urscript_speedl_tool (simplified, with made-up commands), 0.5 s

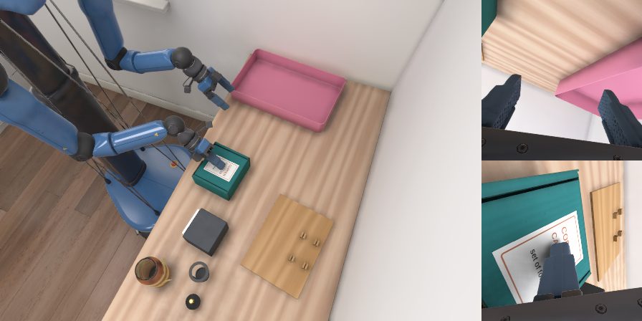R -136 1035 516, 67 63 -39, 55 -77 -32, 0. L -107 955 770, 66 71 -25, 16 18 97, 94. Base. Camera 1123, -5 89 46, 100 6 0

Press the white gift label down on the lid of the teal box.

right: speedl(in_tool([0.000, -0.024, -0.067, 0.00, 0.00, 0.00]), a=5)
right: rq_move(255)
left: speedl(in_tool([0.000, 0.000, 0.000, 0.00, 0.00, 0.00]), a=5)
left: rq_move(0)
set_base([0.000, 0.000, 0.000])
